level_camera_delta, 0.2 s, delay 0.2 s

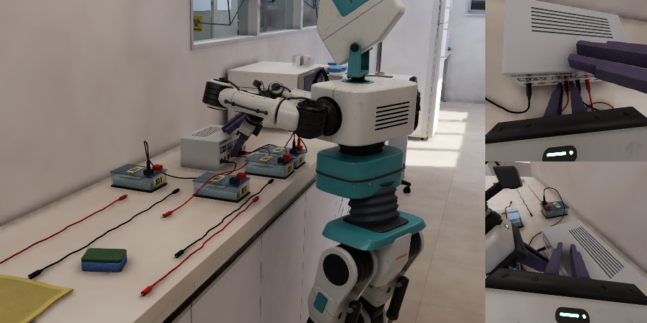R -54 484 2199, -73 50 -46, -53 0 85, 20. L -20 562 2172, -37 82 44, 36 -31 88, 17. Base. Camera 1538, 0 27 96, 100 -1 0

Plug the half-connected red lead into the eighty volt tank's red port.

R500500500 L506446443496485499500 B500500500
